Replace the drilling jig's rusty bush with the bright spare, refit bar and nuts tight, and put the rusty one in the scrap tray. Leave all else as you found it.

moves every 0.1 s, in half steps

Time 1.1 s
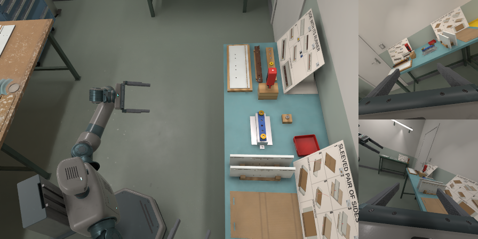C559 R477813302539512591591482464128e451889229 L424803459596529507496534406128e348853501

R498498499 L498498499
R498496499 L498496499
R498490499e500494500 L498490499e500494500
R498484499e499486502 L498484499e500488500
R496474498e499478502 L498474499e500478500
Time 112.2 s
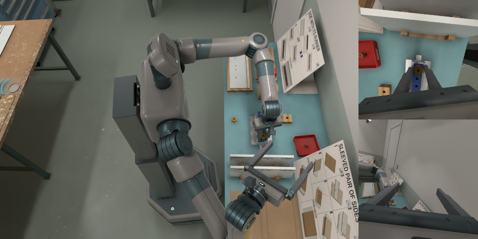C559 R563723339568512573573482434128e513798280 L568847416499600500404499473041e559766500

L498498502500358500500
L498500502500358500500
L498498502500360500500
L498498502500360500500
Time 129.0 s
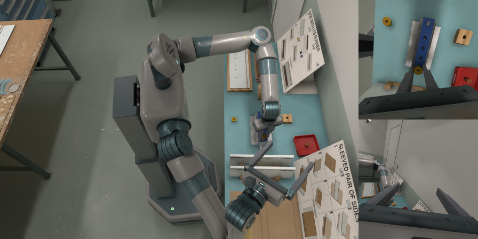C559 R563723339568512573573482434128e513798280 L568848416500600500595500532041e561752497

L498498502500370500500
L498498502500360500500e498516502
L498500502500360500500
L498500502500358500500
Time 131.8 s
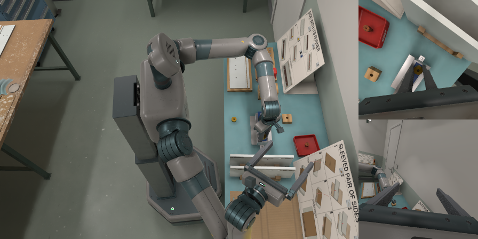C559 R563723339568512573573482434128e513798280 L568848416500600499414500449028e558767500

L498498502500636500500
L498498502500636500500
L498498502500636500500
L498498502498636500500
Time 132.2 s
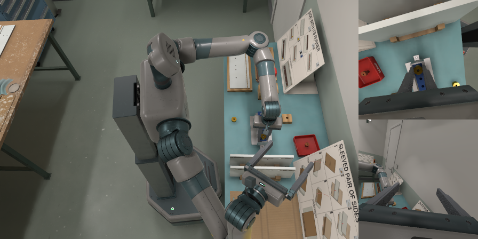C559 R563723339568512573573482434128e513798280 L568848416500600500404500527028e559762499

L498498502498636500500
L498498502498636500500
L498498502500636498500e505474491
L498498502500636498500
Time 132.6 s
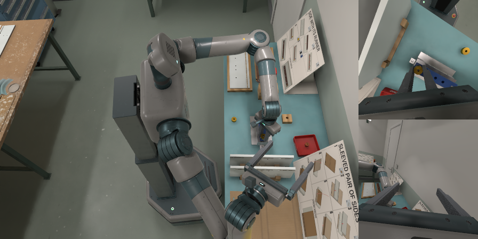C559 R563723339568512573573482434128e513798280 L568848416499600499452500588028e560759499

L498498502500636498500
L498498502500636500500
L498498502500638500500
L498498502498640500500
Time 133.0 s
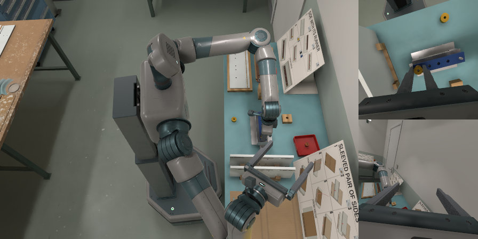C559 R563723339568512573573482434128e514798279 L568848416500600500529500596030e560755497

L498498502498640500500
L498498502500630500500
L498498502500594498500e501488492
hold
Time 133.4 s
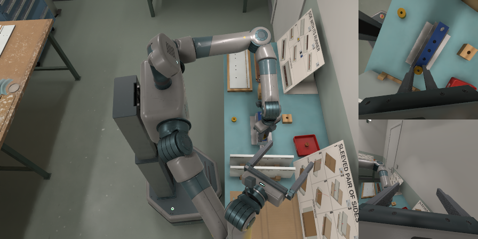C559 R563723339568512573573482434128e513798280 L568848416500600500586500551029e561753497

hold
hold
hold
L498498502500504500513
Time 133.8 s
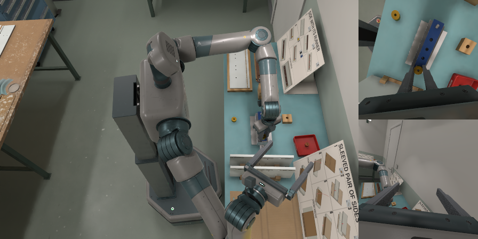C559 R563723339568512573573482434128e513798280 L568848416500600499589500546028e561753497

hold
hold
hold
L498496502500496500500
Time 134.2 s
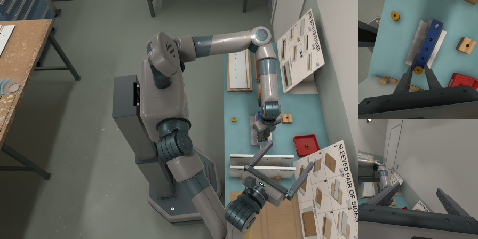C559 R563723339568512573573482434128e513798280 L568848416500600500590500544041e561753497

L498478502500468500500
L495460507500436500500
L476456527500412500500
L452466552500404500504
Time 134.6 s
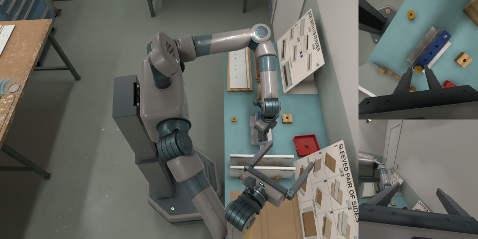C559 R563723338568512573573482434128e513798280 L567843417500600500573500568041e560750499

L427480579500402500500
L412490597500402502500
L405496606500402502500
L400500607500402502500
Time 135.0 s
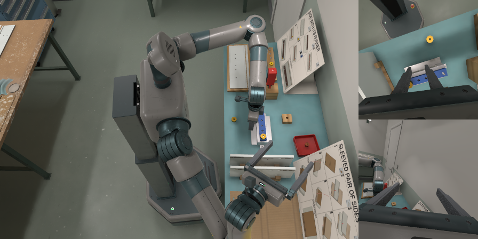C559 R563722339568512573574482435128e513798280 L552841434500600499516501599045e556751514

L400508607500402502500e456522601
L403520604500402502500
L420546584502402502500
L441566563502402502500
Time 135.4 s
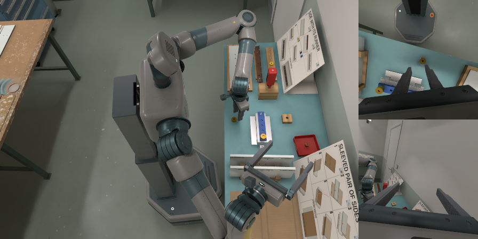C559 R563722339568512573573482435128e513798281 L538844449500600499466501594045e548757531

L467570536502402502500
L484558516500406502500
L495534505500434500500
hold
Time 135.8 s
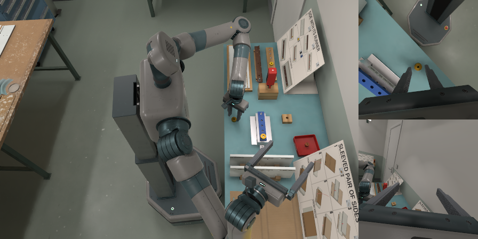C559 R563723339568512573573483434128e513798281 L534855453500600499421500561045e543770536

L498502502
L498500502500498500500
hold
L498502502500498500500
